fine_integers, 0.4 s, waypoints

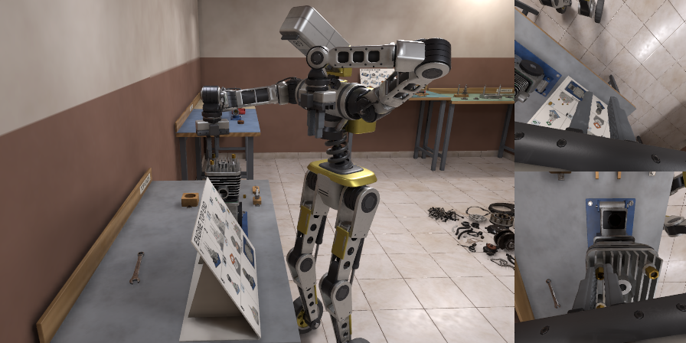R 490 -97 1050, 0 0 -100, -97 26 0, 12. L 330 270 1181, 0 0 -100, 0 100 0, 24. Base. Camera 1028 1144 1431, -48 -82 -32, -87 50 0
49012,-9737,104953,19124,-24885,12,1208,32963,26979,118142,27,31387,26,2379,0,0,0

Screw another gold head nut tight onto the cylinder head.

49041,-9732,104968,19124,-24885,12,2208,32961,26978,118144,27,31387,25,2379,4,0,-3
